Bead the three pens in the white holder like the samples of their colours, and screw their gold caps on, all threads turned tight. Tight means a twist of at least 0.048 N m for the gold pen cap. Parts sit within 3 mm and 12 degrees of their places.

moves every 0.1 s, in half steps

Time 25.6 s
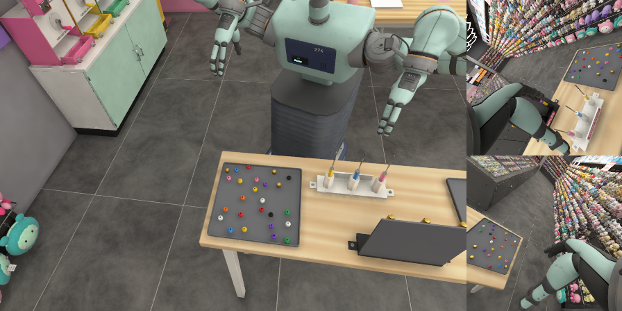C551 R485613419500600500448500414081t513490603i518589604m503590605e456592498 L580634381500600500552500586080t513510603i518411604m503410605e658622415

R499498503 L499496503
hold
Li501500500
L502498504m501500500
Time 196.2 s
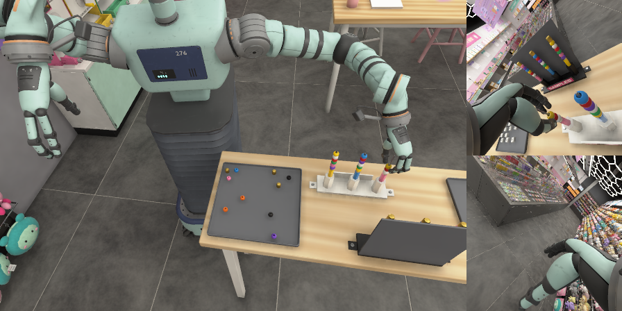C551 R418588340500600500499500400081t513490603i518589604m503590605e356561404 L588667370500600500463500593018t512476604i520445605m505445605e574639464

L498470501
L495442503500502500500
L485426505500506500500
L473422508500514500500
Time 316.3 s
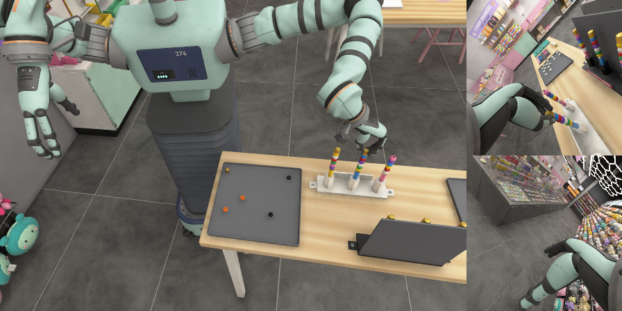C551 R418589340500600500499500400081t513490603i518589604m503590605e356562404 L570654373500600500400500508006t513470604i520452605m505451605e570593443

L500496504500596500500
L499496507498604501500
L498496505498606501500
L499498503500606500500
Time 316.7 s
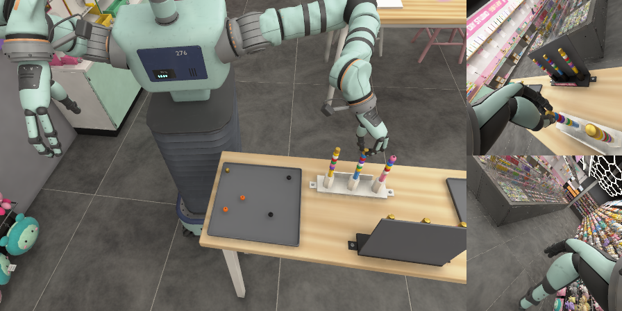C551 R418588341500600500499500400081t513490603i518589604m503590605e356561404 L570654374500600501435499576006t514469604i520451605m505451605e575606462

L501498502500606500500
L499498503498606501500
L501496502498606501500e500554509
L501496502498606501500
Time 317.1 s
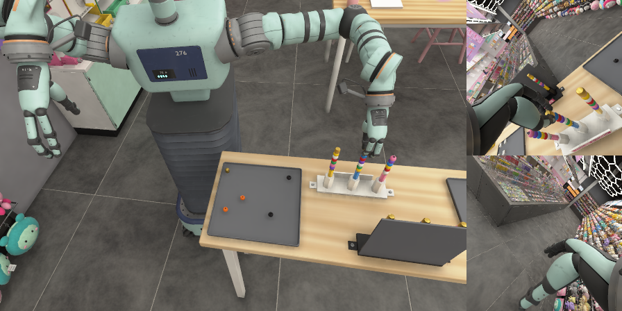C551 R418588340500600500499500400081t513490603i518589604m503590605e356562404 L570654374500600501510499600006t514469604i520451605m505451605e576620469

L501498502498606501500
L499498503500604500500
L498496501500604500500
Re502500499 L497496499500604500500t500488496e501476418
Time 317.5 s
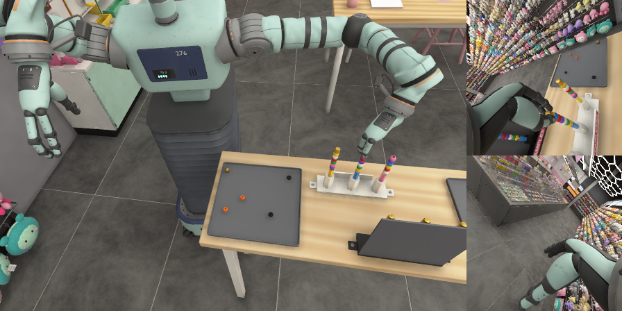C551 R418588340500600500499500400081t513490603i518589604m503590605e356562404 L570654374500600500578500563006t514469604i520451605m505451605e576621459

L498494501500550500500t500494498i500504499m500503499
L497494504500464500500t500500499i500499500m500499500
L496496506500412500500t500501500
L497494508499396498500t500501500i499498500m500498500
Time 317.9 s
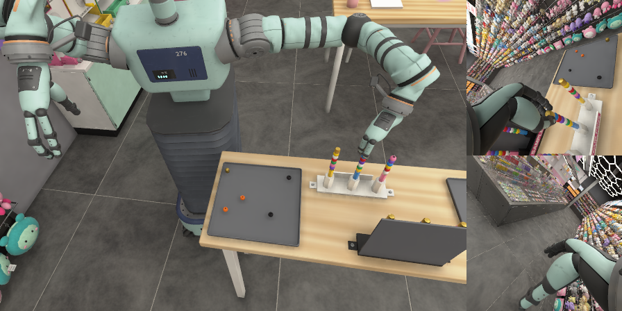C551 R418588340500600500499500400081t513490603i518589604m503590605e356561404 L570654374500600501556499583009t513472604i520450606m505450605e576621460

L496494506499394498500t500502500i500498500m500498500
L496496502500396500500t501503500i500496500m500497500
L497496499498396501500m500496500
L496496500497394499500t500503500m500497500
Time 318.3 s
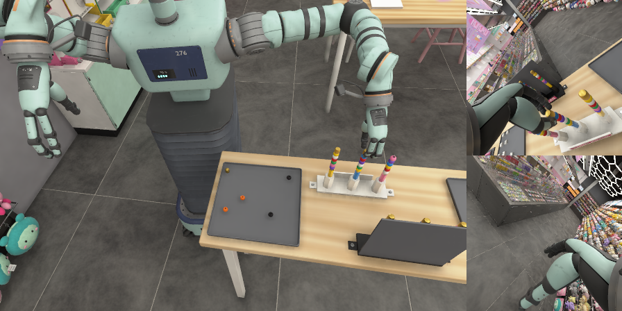C551 R418588340500600500499500400081t513490603i518589604m503590605e356562404 L570654374500600501480499598015t514474604i520446606m505446605e576616470

L496496500500396500500m500499500
L496496502500394500500
L498496501499394498500
L497496499499394498500t499499500i500501500m501501500
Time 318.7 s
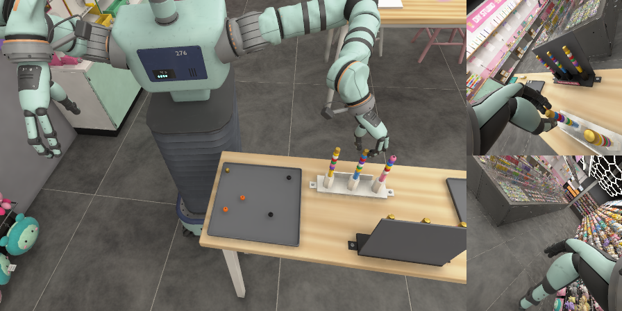C551 R418588340500600500499500400081t513490603i518589604m503590605e357561404 L570654374499600500416499555017t513476604i520446606m505445605e575603460

L498496501500394500500t499495500i500506500m501505500
L498496501502394499500
L498494501502422499500t500495500i500506500m500506500
L499492503501464497500t500495500i500507500m500506500
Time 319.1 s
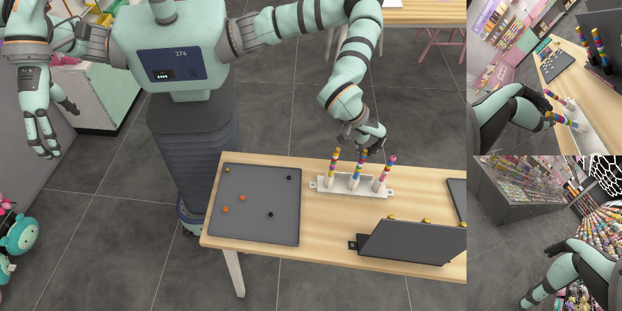C551 R418589340500600500499500400081t513490603i518589604m503590605e357561404 L569654373500600500400500494009t512472605i520451606m506450606e570592442

L500494504t501497499i500503499m499502499
L500496504500500500500t502491497i499504498m499504497
L497496504501528502500t502486495i498505497m499505496
L496496502500570500500t502486495
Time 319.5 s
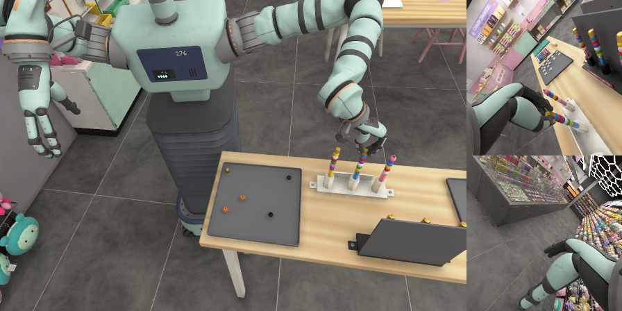C551 R418588340500600500499500400081t513490603i518589604m503590605e356561404 L570654373500600500400499508006t513471604i520452606m505451605e570593443

L499494503500596500500t502486495i499508497m500506497e531560585
L501494506500604500500i499508497m500506498
L498496505498606501500t501487496
L497496504498606501500
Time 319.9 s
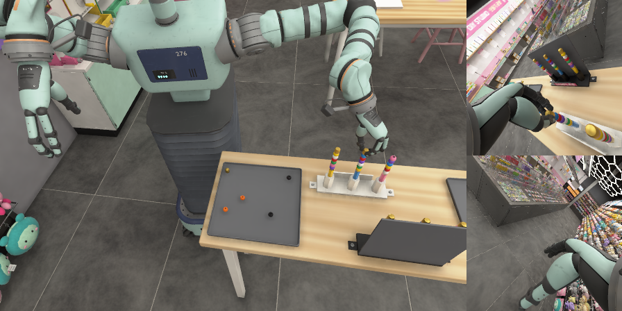C551 R418588341500600500499500400081t513490603i518589604m503590605e357562404 L570654374500600501435499576006t513470604i521452605m505451605e576609462

L499496503500606500500
L501498502500606500500
L501498502498606501500
L501496502498606501500
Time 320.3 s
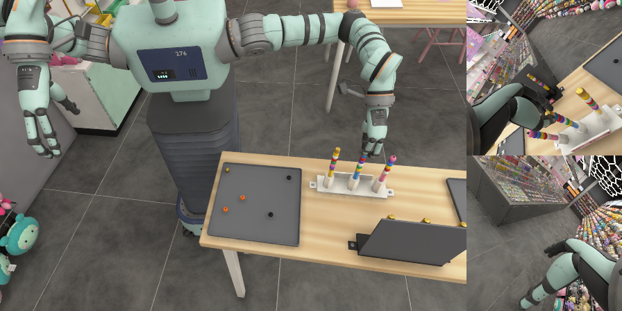C551 R418588340500600500499500400081t513490603i518589604m503590605e356562404 L570654374500600501509499600005t513470604i521452605m505451605e576623469

L501496502498606501500
L500496500500604500500
L498496501500606500500t499488495i498508497
L496496502498606501500t499488496
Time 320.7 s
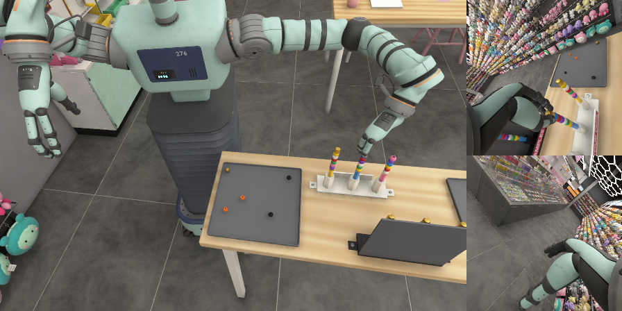C551 R418588340500600500499500400081t513490603i518589604m503590605e356562404 L570654374500600501578500562005t513470604i521452605m505451605e576623458

L496494502497550499500t500494498i499504499m500503499
L497494504499462498500t501500500i500499500m500499500
L496494506502410499500t501501500
L497494508500396500500t500501500i500498500m500498500
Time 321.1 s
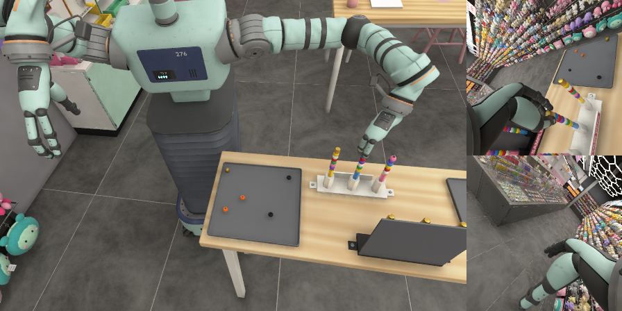C551 R418588341500600500499500400081t513490603i518589604m503590605e356562404 L570654374500600501556499583009t513472605i521451606m505449606e576623460

L497494504497396499500t500502500i500498500m500498500e495500555
L496496502497396499500t500503500i500496500m500497500
L496496500500394500500t500504500i500496500m500497500
L496496500500394500500t500503500i500496500
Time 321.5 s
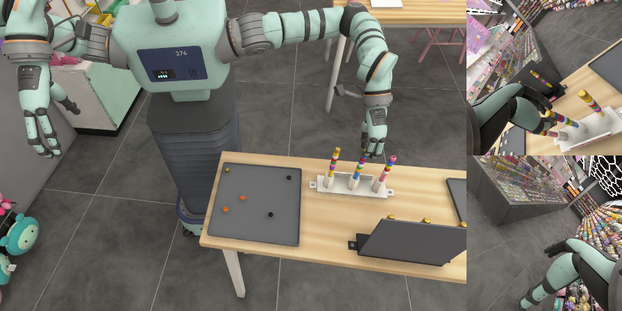C551 R418588340500600500499500400081t513490603i518589604m503590605e357562404 L570654374500600501480499598016t513475605i521447606m505446606e576618470

L496496502500396500500
L496496502498394501500i499499500
L498496501497394499500
L498496501499394498500t500499500i499502500m500502500
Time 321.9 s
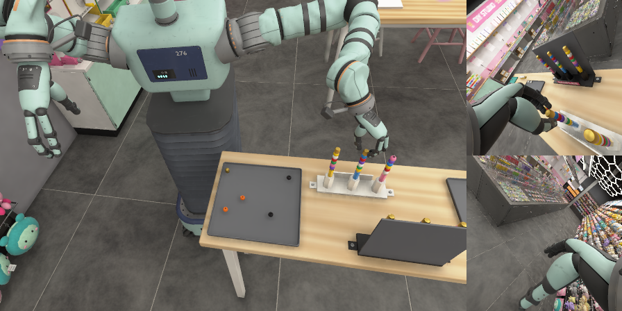C551 R418588340500600500499500400081t513490603i518589604m503590605e357562404 L570654374499600500422499563018t513476605i520445606m505445606e575604460

L499496498502394499500t500495500i500506500m500506500
L497496499502394499500
L498494501500422500500t500495500i500506500m500506500
L499492503499464498500t500495500i500507500m500506500
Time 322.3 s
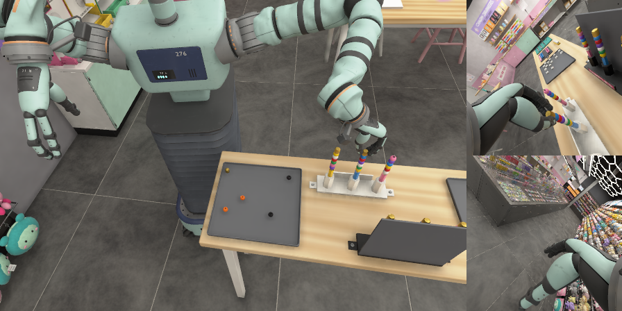C551 R418589340500600500499500400081t513490603i518589604m503590605e357562404 L570654373500600500400500494009t513472605i520451606m505451606e570592442

Lt500498499i500502499m500502499
Lt501493497i499503498m500504497
L497496504t501487495i498505497m500505496
Lt502485495m500506497
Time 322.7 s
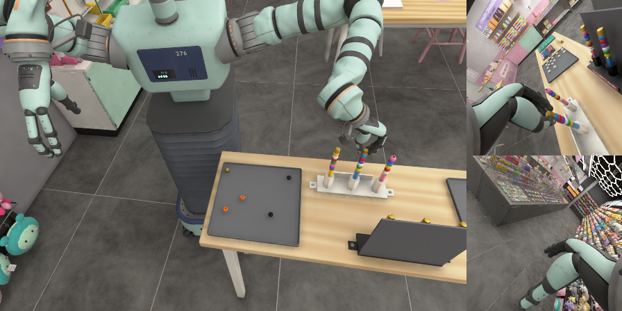C551 R418588341500600500499500400081t513490603i518589604m503590605e357561404 L570654374500600500400500492007t513471604i520452605m506452605e569592441

L496496502501506502500i499506498
L499496503501540502500
L499498503500580500500t501487496i499507498m499507497
L498498505500600500500
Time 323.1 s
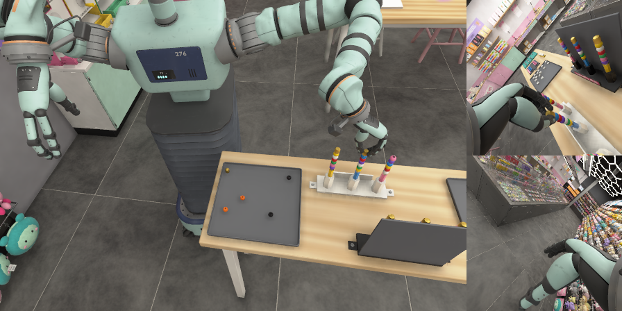C551 R418588340500600500499500400081t513490603i518589604m503590605e356561404 L570654373500600501405499532006t514470604i521452606m505451605e572596449

L499496507498604501500
L500496504498606501500
L499496503500606500500
L498496501500606500500
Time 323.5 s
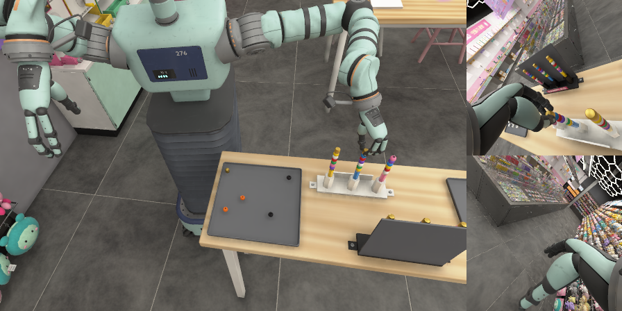C551 R418588340500600500499500400081t513490603i518589604m503590605e356562404 L570654374500600501457499590006t514470604i521452606m505452605e576613466

L498498501498604501500
L501498502498604501500
L502496504498606501500
L501496502500606500500
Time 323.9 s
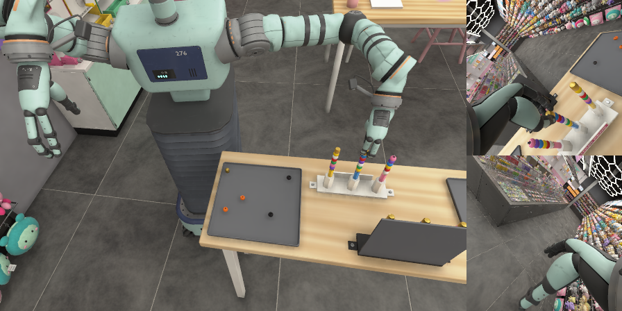C551 R418588340500600500499500400081t513490603i518589604m503590605e356562404 L570654374500600500534500594005t514470604i521452606m505452605e576623467

L498496501500606500500
L498496501500606500500
L498496501498596501500t500490497i498505498m500505498
L497494504498524501500t500496499i499502499m500502499
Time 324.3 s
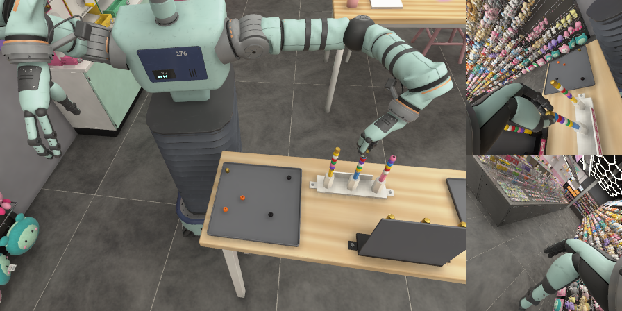C551 R418589340500600500499500400081t513490603i518589604m503590605e356562404 L570654373499600500586500550006t514470604i520452606m505452605e576620453

L497494504499442498500t500501500i500499500m500499500
L497494508501404497500t500501500m500499500
L497494508500396500500t500502500i500498500m500498500
L497496504498396501500t500502500i500498500m500498500e495496551
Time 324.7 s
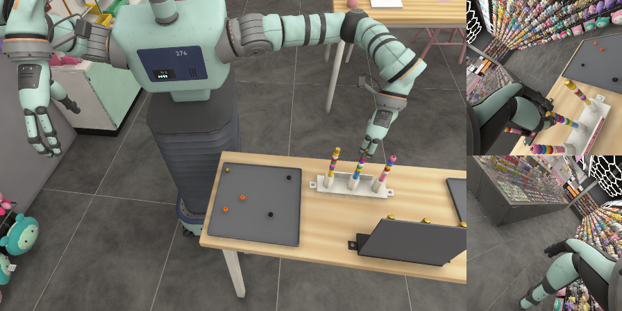C551 R418588341500600500499500400081t513490603i518589604m503590605e356561404 L570654374500600501533499594010t513473605i521450606m505449606e576621465

L496496500500394500500t500504500i500494500m500496500
L496496500500394500500t500503500i500495500m500496499
L496496500499396498500
L496496500499396498500i499499500m500499500
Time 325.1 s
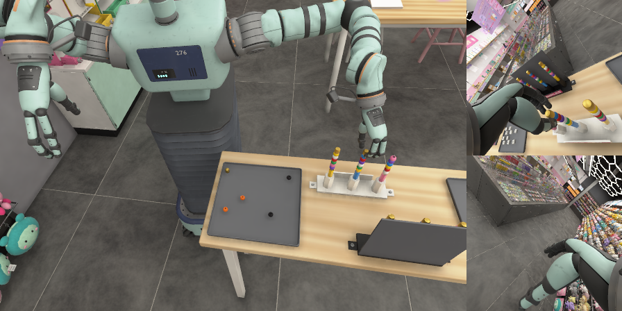C551 R418588340500600500499500400081t513490603i518589604m503590605e356561404 L570654374500600501456499590018t513476605i521445606m505445605e576613469

L498496501497394499500
L498494501497394499500
L497496499500394500500t500497500i500503500m500502500
L497496499502394499500t500495500i500506500m500506500
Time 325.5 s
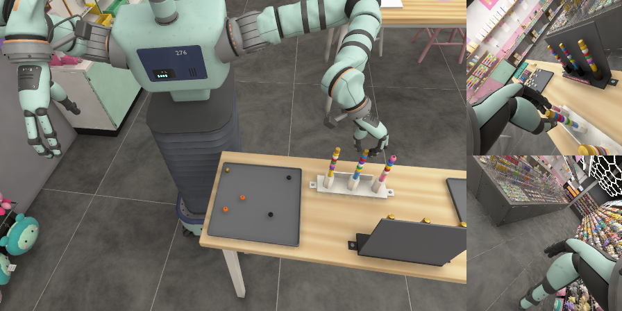C551 R418588340500600500499500400081t513490603i518589604m503590605e357561404 L569654374499600500405499532016t513475605i520446606m505446606e574599454

L498496501502398499500t500495500i500506500
L499494503502434499500t500495500i500506500m500506500
L499494503502474499500t500499500i500507500m500502500
Lt500497499i500502499m500502499
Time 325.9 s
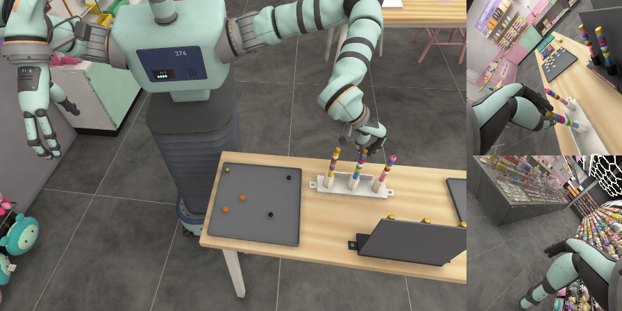C551 R418588340500600500499500400081t513490603i518589604m503590605e357561404 L570654373500600501400500492008t513472605i520452607m505450606e569591441

L500496504500504500500t501491497i499504498m500504497
L497496504500540500500t501488496m500505497
L497496504498582501500i499504498
L500496504498600501500t501489497i499506498m500505498
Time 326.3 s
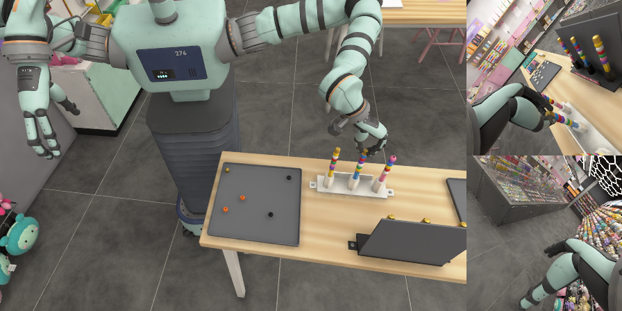C551 R418589340500600500499500400081t513490603i518589604m503590605e356561404 L570654373499600500405499532006t513471604i520452606m505451605e572596449

L501496506500604500500t501488497m500506498
L498496505500606500500t501487496i498507498
L499496503498606501500t501486495i498507497m500507497
L501496502498606501500i498508497
